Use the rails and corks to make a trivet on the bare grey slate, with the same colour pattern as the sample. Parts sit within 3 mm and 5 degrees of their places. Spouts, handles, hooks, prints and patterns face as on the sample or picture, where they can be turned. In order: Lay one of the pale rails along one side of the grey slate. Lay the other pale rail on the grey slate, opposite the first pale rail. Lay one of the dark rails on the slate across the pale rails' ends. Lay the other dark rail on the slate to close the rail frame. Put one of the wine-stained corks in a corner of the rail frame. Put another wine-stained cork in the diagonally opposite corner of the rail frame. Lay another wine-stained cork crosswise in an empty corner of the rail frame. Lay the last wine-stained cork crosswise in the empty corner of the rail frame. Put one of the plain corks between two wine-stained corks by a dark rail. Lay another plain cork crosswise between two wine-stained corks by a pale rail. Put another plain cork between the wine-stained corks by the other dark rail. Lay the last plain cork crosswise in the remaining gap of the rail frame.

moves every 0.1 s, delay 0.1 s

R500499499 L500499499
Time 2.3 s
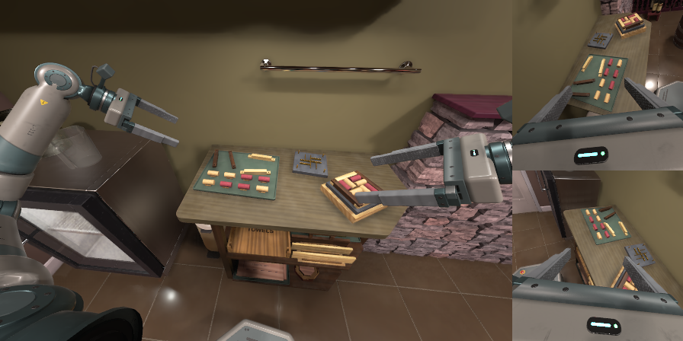C541 R563570322442565550560492579128e653587257 L432571381570565531531512406128e352578300

B502497500
B508489500
R502500499 L502499499 B516478500
B523468500
B528460499
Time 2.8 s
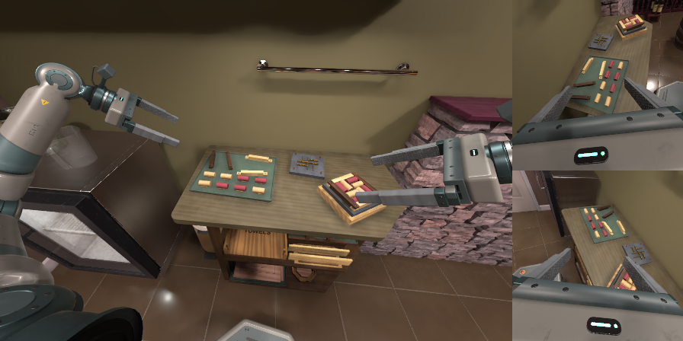C541 R564569322443565550560492579128e653587257 L433571381570564531531512406128e352578300

B533454499
B536450500
B536449500
B535451500
B532455499
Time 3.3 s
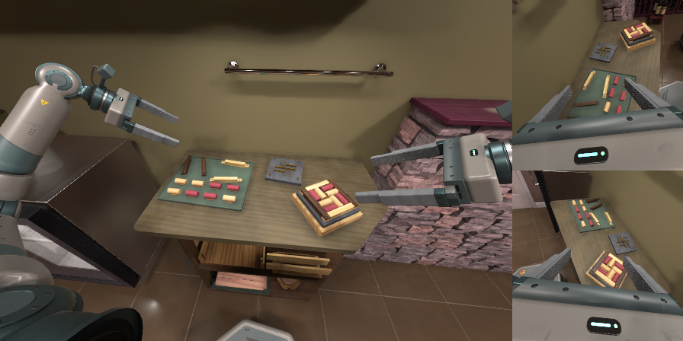C541 R563570322442565550560492579128e650587256 L432571381570565531531512406128e349578299

B528460499
B522468499
B516478500
B508489500
hold
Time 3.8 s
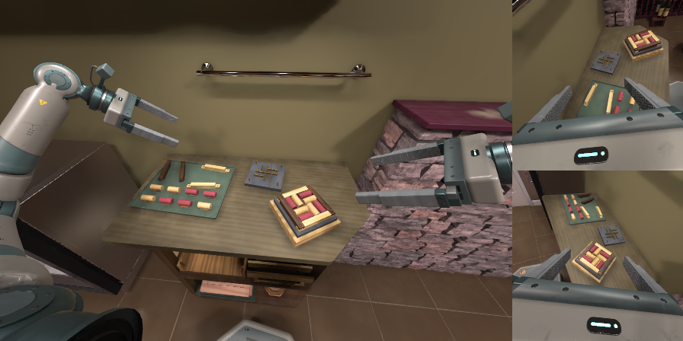C541 R563570322442564550560492580128e651586256 L432571381569565531531512406128e349578299

hold
hold
hold
hold
hold
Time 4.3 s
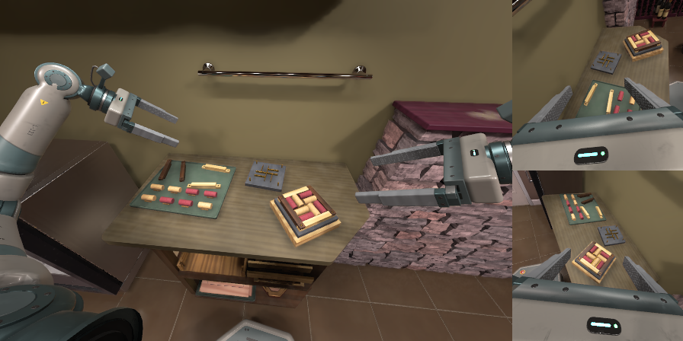C541 R563570322442565550560492579128e653587257 L432571381570565531531512406128e352578300

hold
hold
hold
L502501499
L504505500500502500500e502501503
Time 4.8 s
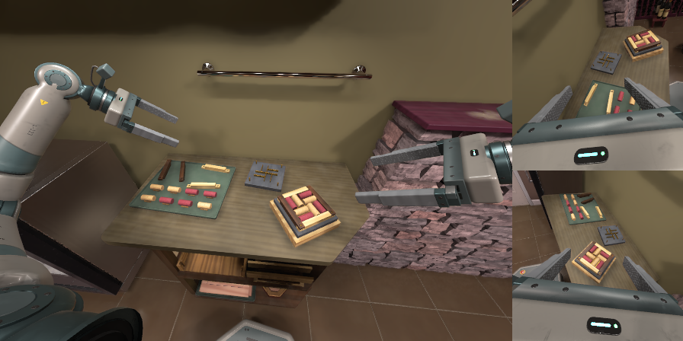C541 R563570322442565550560492579128e653587257 L432571381570565531531512406128e352578300

L508511501499504500500e503500505
L511518502498506500500e503500505
L514525502498507500500e504501506
L517532502497508500500e505500508
L519538502497510500500e505500508
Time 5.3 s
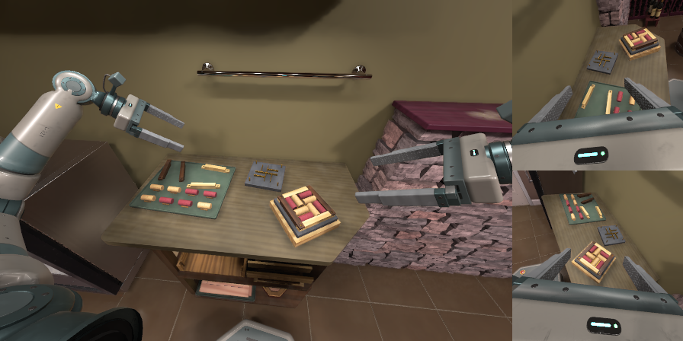C541 R563570322442565550560492579128e653587257 L436578382572565525524510404128e352578301

L520543502496510500500e506499510
L519547502496510500500e505500508
L517550501496510499500e506501509
L515552500497509499500e505500508
L512552499497508500500e505499508
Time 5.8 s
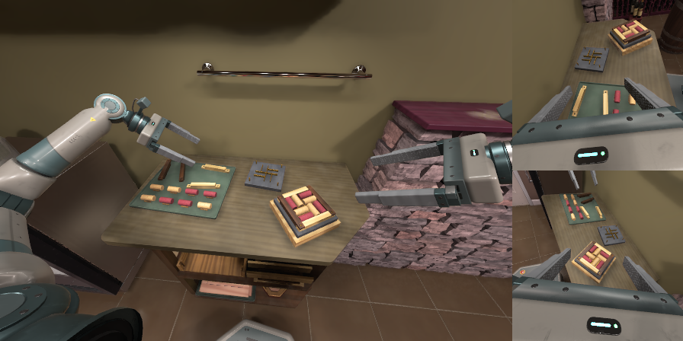C541 R563570322442565550560492579128e653586257 L443596383574566511510505401128e354577304

L509551498498507500500e505499508
L506547497498506500500e504499506
L503543497498504500500e504499506
L501538497498503501500e503498505
L500530497499502501500e503499505
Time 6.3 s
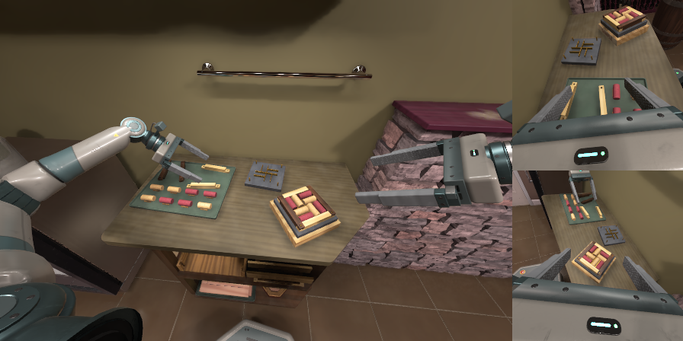C541 R563570322442565550560492579128e653587257 L447616383575566501501501400128e356577306

L499522497499502501500e503499505
L499513498e502502502
Le502502502
hold
hold
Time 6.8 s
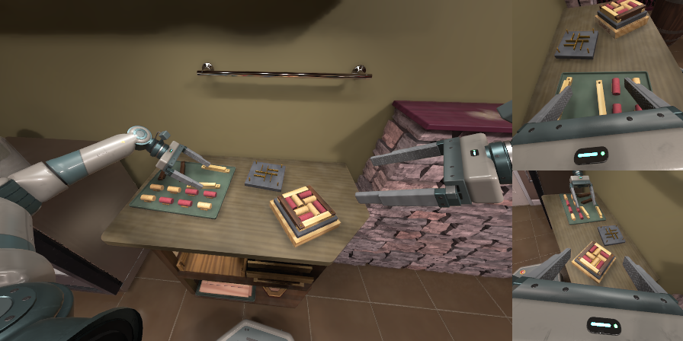C541 R563570322442565550560492579128e653586257 L446624382575566499499500400128e356577307

hold
hold
L501499498
L501498498
L501498498
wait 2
L500502498501500500460
L499507498501500500460
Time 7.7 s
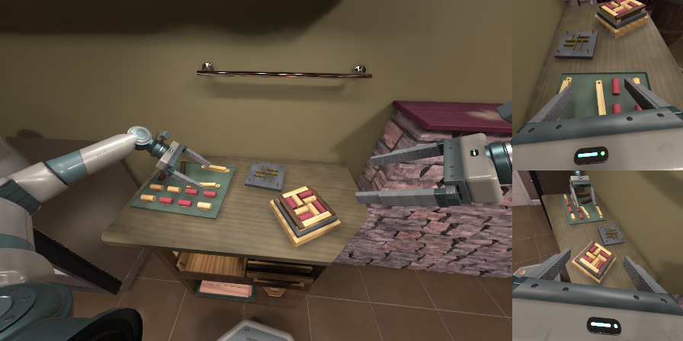C541 R563570322442565550560492579128e653586257 L447624382575566499499500400128e356577307

L499511498500500500460
L499513498500500500460
L500513498500500500460
L500513498500500500483
L500513498
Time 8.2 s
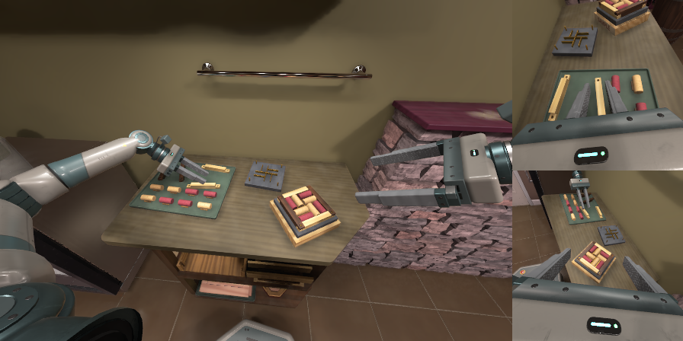C541 R563570322442565550560492579128e653586257 L446628382575566499499500400036e356578307

L500513499
L500513499
L500513499
L500513499
L500512499
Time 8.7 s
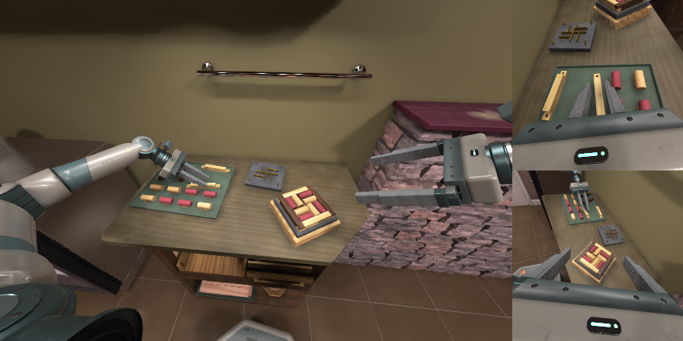C541 R563570322442565550560492579128e653586257 L446633381575566499499500400032e356580307

L500508499
L500504499
hold
hold
L500499499500500501468
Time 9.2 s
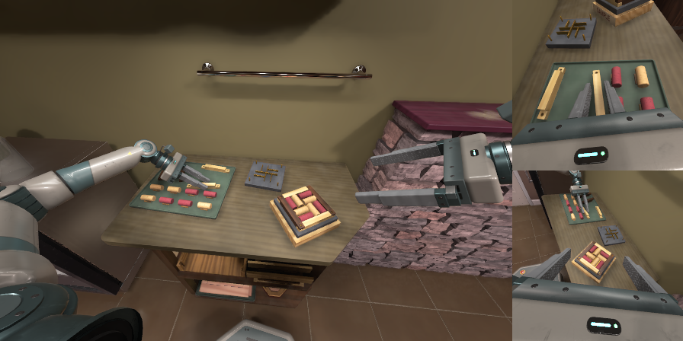C541 R563570322442565550560492579128e653586257 L446637381575566499499500400032e357581307

hold
hold
L501499499
hold
hold
L500491499
